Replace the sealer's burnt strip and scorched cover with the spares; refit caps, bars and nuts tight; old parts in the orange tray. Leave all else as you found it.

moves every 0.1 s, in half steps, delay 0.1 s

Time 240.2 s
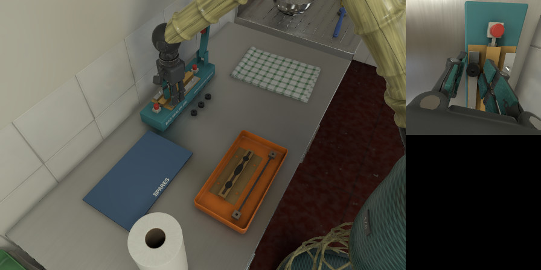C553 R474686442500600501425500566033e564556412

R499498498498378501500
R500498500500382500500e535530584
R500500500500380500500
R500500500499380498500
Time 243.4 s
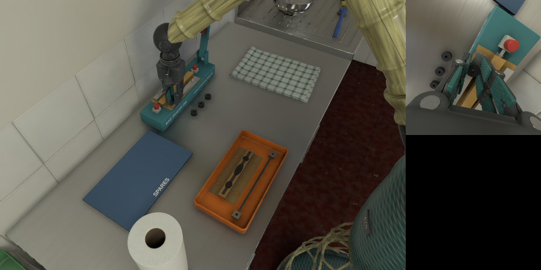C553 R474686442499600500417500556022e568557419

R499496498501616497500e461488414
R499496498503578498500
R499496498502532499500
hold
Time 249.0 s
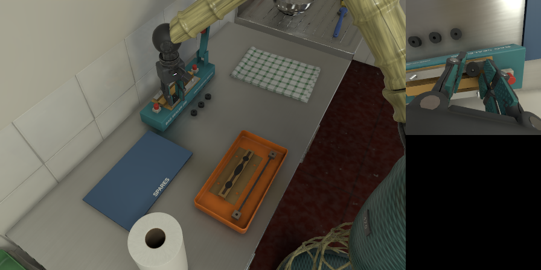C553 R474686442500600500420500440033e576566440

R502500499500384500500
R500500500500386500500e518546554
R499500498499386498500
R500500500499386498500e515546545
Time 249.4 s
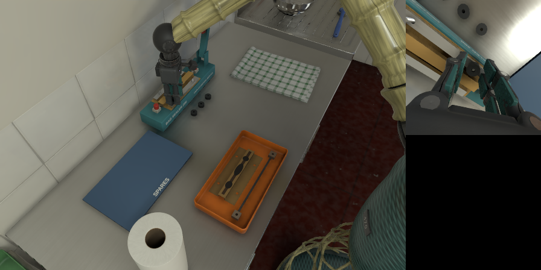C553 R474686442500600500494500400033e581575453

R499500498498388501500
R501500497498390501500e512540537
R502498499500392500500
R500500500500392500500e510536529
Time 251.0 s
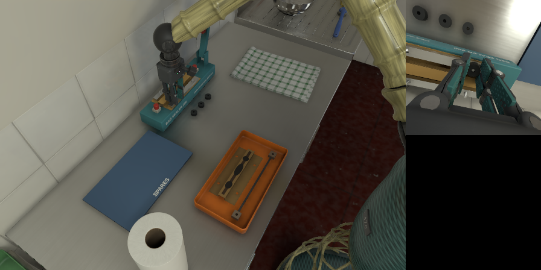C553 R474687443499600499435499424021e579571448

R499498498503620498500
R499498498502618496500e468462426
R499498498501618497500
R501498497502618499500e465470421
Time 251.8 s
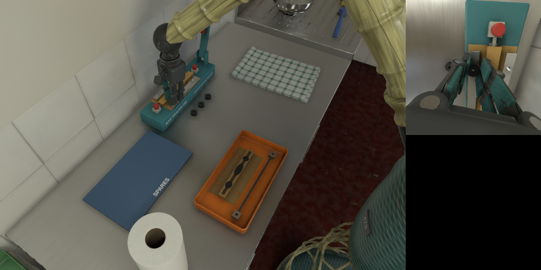C553 R474687443500600500440500580021e566557417

R499498498502532499500
hold
hold
R501498497500450500512e517504537
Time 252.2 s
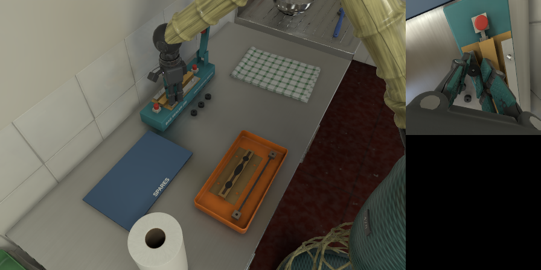C553 R474687443500600500462500593021e563556409

R501498497500402500500
R501498502500382500500e537516583
R501500502500382500500
R500500500500384500500e535528584
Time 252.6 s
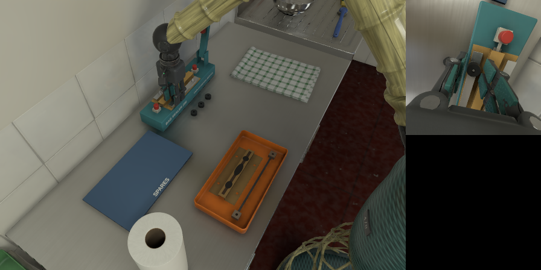C553 R474686442500600500412500548033e568558420

R501500497499384498500
R500500500497384499500
R500500500498384501500e529538573
R500500500498386501500
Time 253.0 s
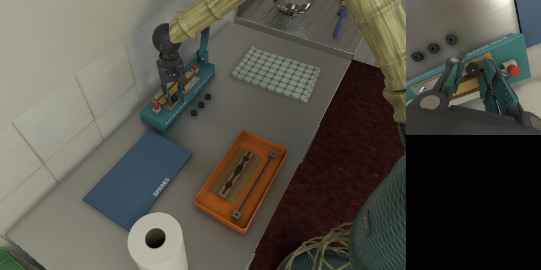C553 R474687442500600500407500463033e574564436

R500498500500386500500e526542564
R499500498500384500500
R502500499500384500500
R502500499497386499500e518544550
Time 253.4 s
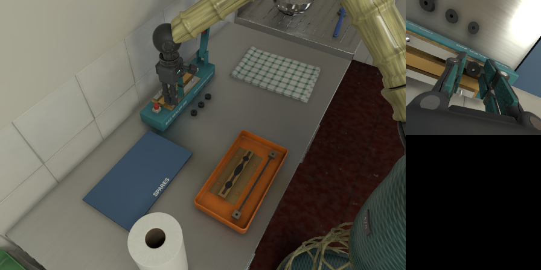C553 R474686443500600500468500405033e580573450

R501500497497388499500
R500500500500390500500e514544540
R499500498500390500500
R501498497498390501500
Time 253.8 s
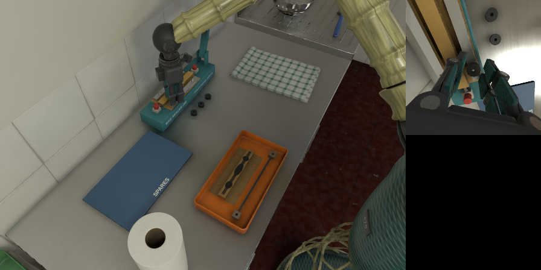C553 R474687443500600500550500413033e583582460

R502498499498390501500e511538531
R500500500500392500500
R500502500500394500500e505534525
R499500498500442500481
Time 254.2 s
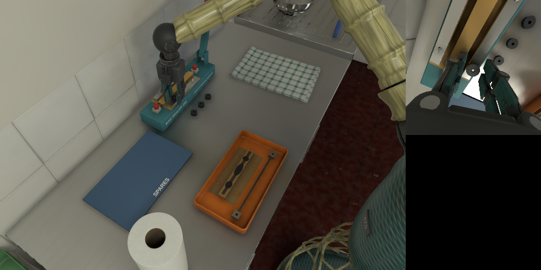C553 R474686443500600500599500487033e585592467

R501500497500528500500
R501498497500588500500e496474481
R501498497500608500500
R501498497502610499500e491466473
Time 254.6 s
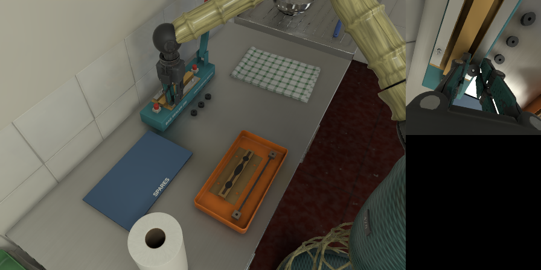C553 R474687443500600500589500454022e585590466

R501498497502610499500
R501498497502610499500
R499498498502610499500e488460463
R499498498502612499500
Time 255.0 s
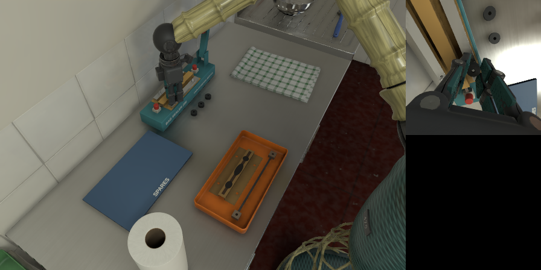C553 R474687443500600500526500403022e583582459

R499498498502612499500e484458456
R499498498502614499500
R499498498502616499500e479456445
R499498498502616499500
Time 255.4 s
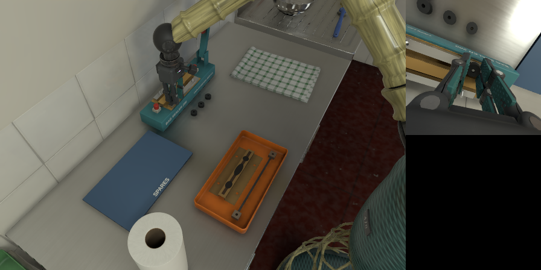C553 R474687443500600499436499423022e579571448

R499498498502606499500e477462441
R499498498502588499500
R500498500502578499500
R500498500502574499500e479476452
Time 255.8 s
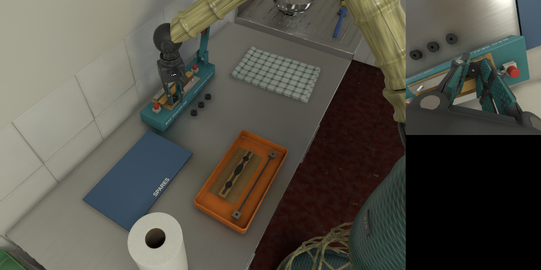C553 R474687442499600499403499476022e576565439

R499498498502574499500
R499498498502574499500e477480449
R499498498502572496500
R499498498501572497500
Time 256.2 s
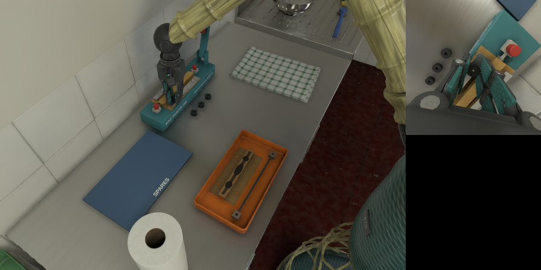C553 R474687442499600499407500538022e570559426

R499498498502574499500e477486449
R500498500502574499500
R500498500502574499500
R500498500502574499500e476492447
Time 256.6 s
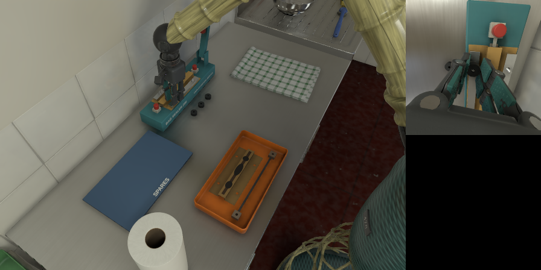C553 R474687443500600500441500581022e566557415

R499498498502552499500
R502498499502524499500
R502500499500486500500
hold
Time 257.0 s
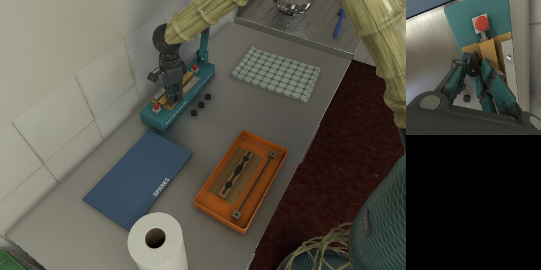C553 R474687443500600500460500592022e563556410

hold
R500500500
hold
R500500500500498500511
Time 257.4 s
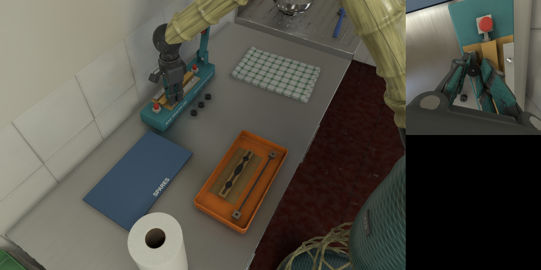C553 R474687443500600500454500589022e564556412

hold
R500490500
R502474499
R508466498500484500500
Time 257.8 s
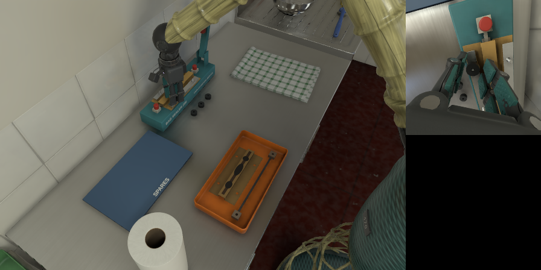C553 R474684443500600500454500589033e565555411

R516470495498456501500
R526480497497430499500e548492555
R535490496499410498503e556498569
R539496496500398500500e560502576
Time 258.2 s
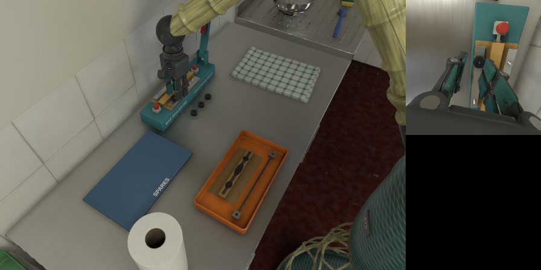C553 R479680442500600500424500564033e572553417

R538498494498394501500e559508577
R535502493498394501500e554516577
R535510493500392500500e552526576
R530518496500394500500e543534574
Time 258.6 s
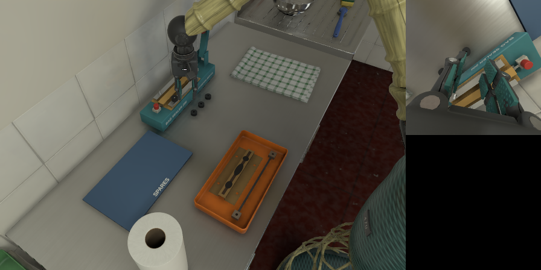C553 R488681441500600500402500480036e587556438

R523526496500394500500e532544574
R514532496499404498500
R506538499499422498500
R499538498498450501500
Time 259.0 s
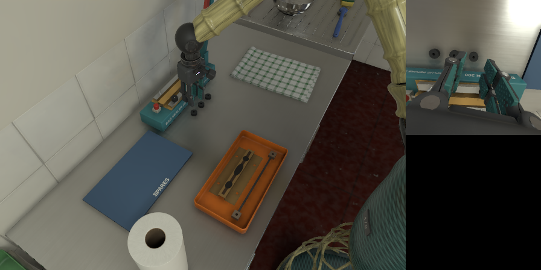C553 R491686440500600500434500425036e591563449

R499536498498478501500
R501526497500494500500e491516508
R501512497
hold
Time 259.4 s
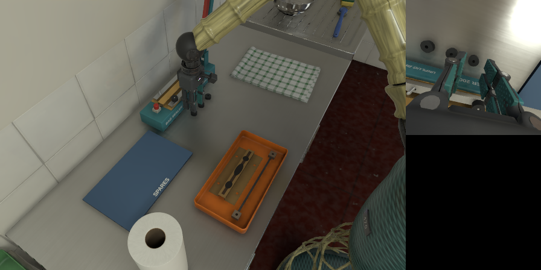C553 R491693440500600500447500415036e590569453

hold
R503510498500502500500
R503522498
R502534499
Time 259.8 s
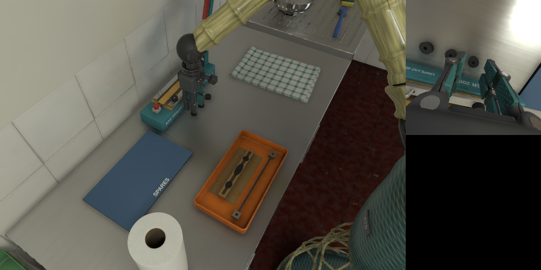C553 R491695440500600500446500416036e589569453

R499536498
R499532498
R501524497
R502512499
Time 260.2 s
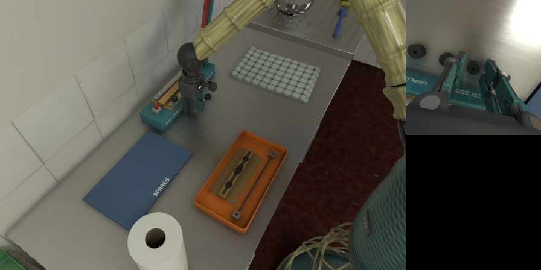C553 R491702440500600500446500416036e586572453

Re500504504
hold
R500500500500500500478
hold
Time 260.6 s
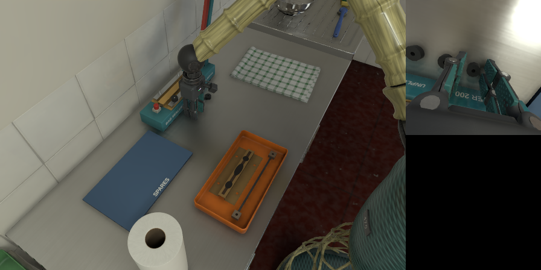C553 R491703440500600500446500416036e585572453

hold
hold
hold
hold
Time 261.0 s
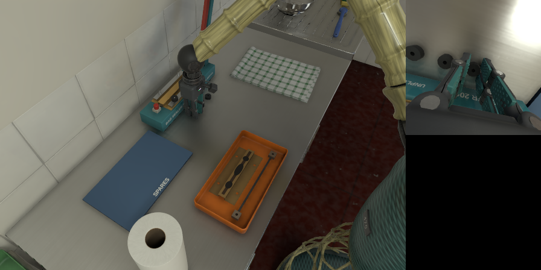C553 R491703440500600499446500416021e585573454

hold
R499498498501500502504
hold
hold
hold
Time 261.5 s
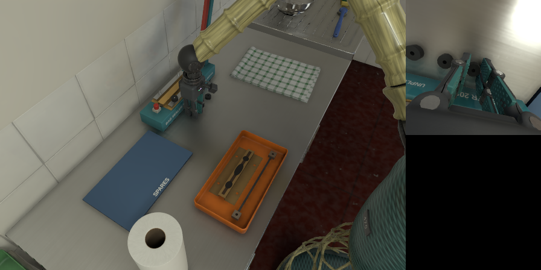C553 R491703440499600500446500416021e585572453

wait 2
R502484499
R502466499
R502448499500490500500e526488505
R499438498499472498500e531494514
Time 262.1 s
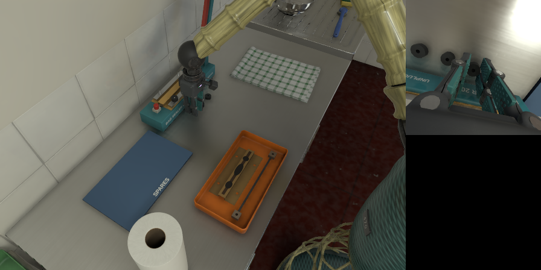C553 R491698440499600500447500415021e587571453

R497432499499444498500e537504524
R497434502500420500500e538516533
R485446506500406500500e524530537
R469458511500398500500e503540533
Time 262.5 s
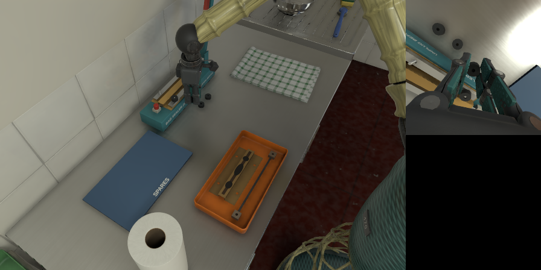C553 R491684440500600500491500400021e595571458

R450476518500398500500e481546527
R439490519500400500500e465550520
R436498521500402500500e459550513
R439500522498404501500e458548508
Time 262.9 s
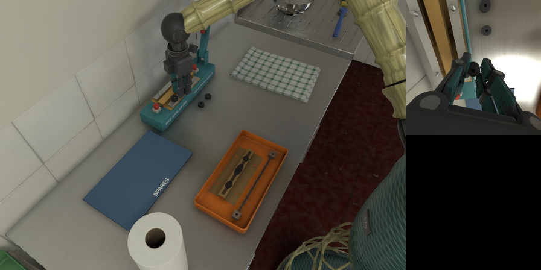C553 R480679444501600500562499422021e592581464

R437500523499408503500e456544505
R434502522499416503500e453542499
R438506520501434502500e455536494
R451512515501464502500
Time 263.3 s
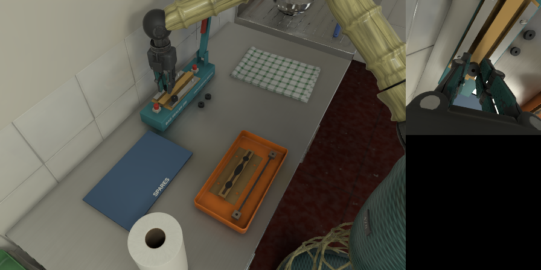C553 R466680450501600499597499475021e582591465

R471510510
R488504503
hold
hold
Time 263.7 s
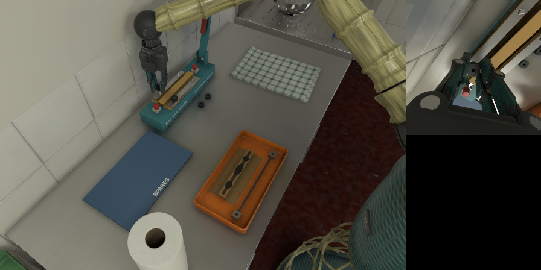C553 R460681452500600500599500485021e576594463

hold
R502500499
R501502497
R499506498
R497508499
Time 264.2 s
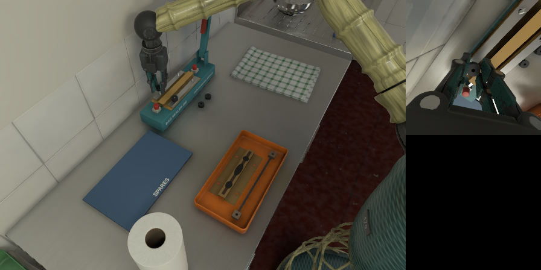C553 R460682451500600500599500485021e576595463

R499506498
R502502496
R503502498
hold
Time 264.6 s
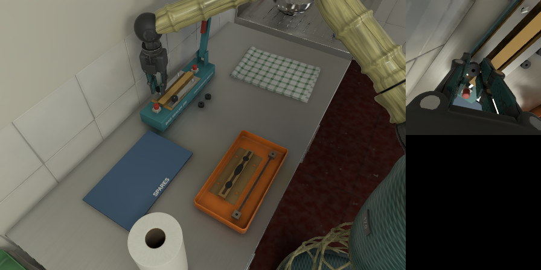C553 R460683451500600500599500485021e576595463

R500500500
R498502501
R497504499
R501506497
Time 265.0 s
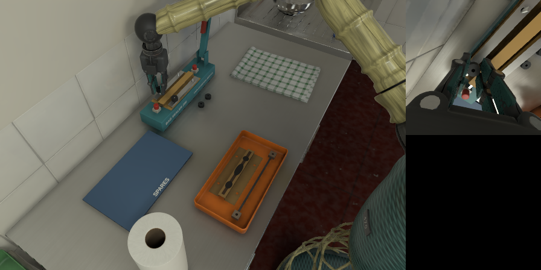C553 R460684452500600500599500485021e576595463

R501508497
R502508499
R500506500
R500506500
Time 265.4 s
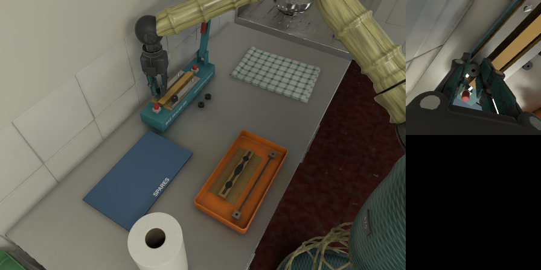C553 R460685451500600500599500485021e575595463

R499498498
hold
hold
hold
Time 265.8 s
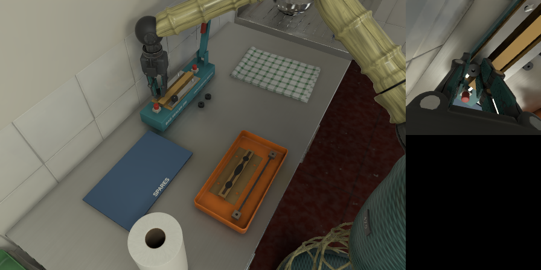C553 R460686451500600500599500485021e575595463

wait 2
R502500499500544500500
R501500497500588500500
R501500497502606499500e491472477
R501500497502610499500
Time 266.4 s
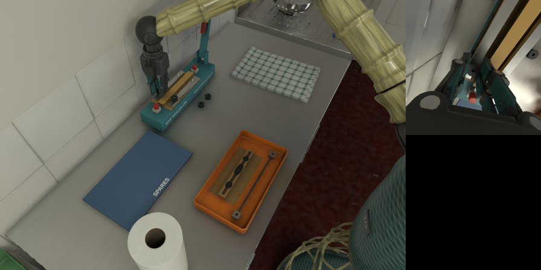C553 R460686451499600500589500455021e575592461

R501500497502612499500
R501500497502612499500e488466468
R501500497502612499500
R501500497500610500500
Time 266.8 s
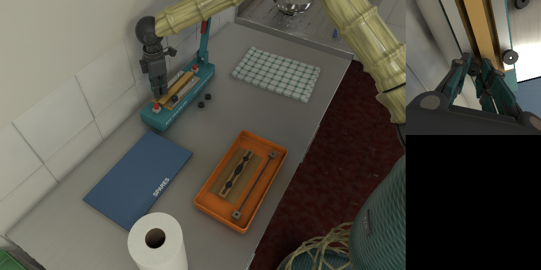C553 R460686451500600500527500404021e573586455

R501500497500610500500e484468461
R501500497501610497500
R501500497499612498500e479470457
R501500497502610499500
